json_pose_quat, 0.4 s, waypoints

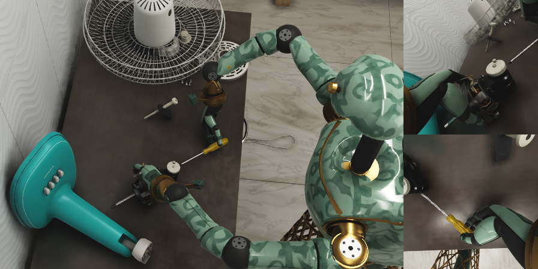R 367 -186 32, -44 80 -41, 34 -28 -90, 10, tips 13 27 105, 19 50 106, 4 50 106. L 531 -36 49, 13 -11 -99, -68 72 -17, 71, tips 4 1 103, 19 -84 106, 3 -81 105. Camera 373 714 1615, 2 -50 -86, -100 -9 3
{"right": {"position": [0.367, -0.186, 0.032], "rotation": [0.535, -0.794, -0.274, 0.090], "gripper": 0.010, "thumb": [0.013, 0.027, 0.105], "index": [0.019, 0.050, 0.106], "middle": [0.004, 0.050, 0.106]}, "left": {"position": [0.531, -0.036, 0.049], "rotation": [0.043, -0.369, 0.925, -0.074], "gripper": 0.071, "thumb": [0.004, 0.001, 0.103], "index": [0.019, -0.084, 0.106], "middle": [0.003, -0.081, 0.105]}}

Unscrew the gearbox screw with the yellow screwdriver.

{"right": {"position": [0.366, -0.183, 0.031], "rotation": [0.534, -0.795, -0.272, 0.092], "gripper": 0.001, "thumb": [0.016, 0.045, 0.098], "index": [0.017, 0.036, 0.100], "middle": [0.004, 0.045, 0.104]}, "left": {"position": [0.530, -0.038, 0.044], "rotation": [0.042, -0.366, 0.926, -0.077], "gripper": 0.056, "thumb": [0.015, -0.047, 0.094], "index": [0.017, -0.054, 0.107], "middle": [0.003, -0.064, 0.104]}}
